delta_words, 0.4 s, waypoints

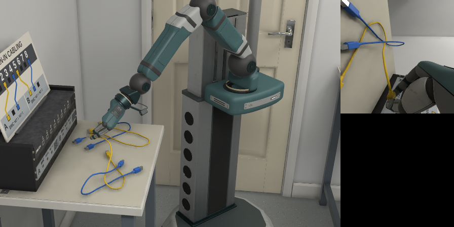R -248 847 1552, -71 70 11, -16 0 -99, 2, tips 16 35 124, 16 59 125, 7 45 63. Base. Camera 949, 1 44 90, 100 -1 0

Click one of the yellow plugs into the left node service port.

R left 68 down 31 near 102 tipnear 2 ccw 2 close 2t501521492i504478491m500500500 B500500501
